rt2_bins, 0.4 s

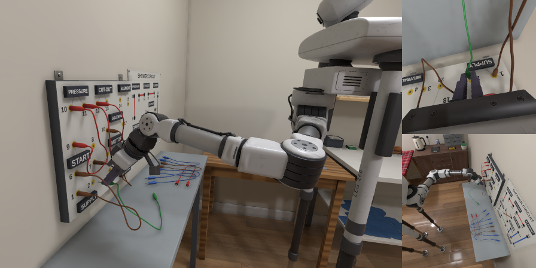R 876 177 946, 62 -8 -78, 13 99 0, 10. Base. Camera 615 773 1247, 0 -97 -24, -100 -1 6

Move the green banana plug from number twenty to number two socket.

0 140 126 126 128 128 128 255 128 128 128
